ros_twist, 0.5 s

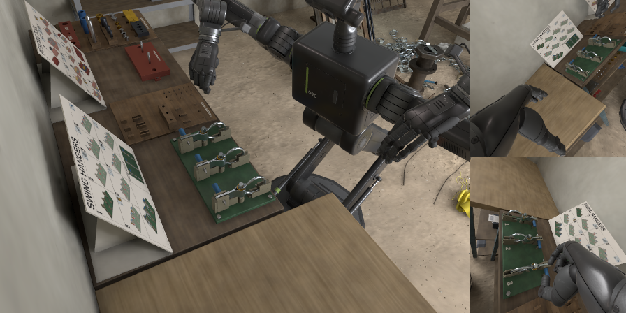R 405 -212 185, 0 0 -100, 82 57 0, 12, tips 17 28 106, 18 66 108, 6 43 74, -10 40 66, -22 39 59. L 325 366 312, 0 0 -100, -87 49 0, 96, tips 15 12 123, 21 -106 124, 4 -106 125, -13 -107 122, -28 -104 102. Base. Camera 999 546 861, -48 -52 -71, -75 67 2

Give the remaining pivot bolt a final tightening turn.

finished: true
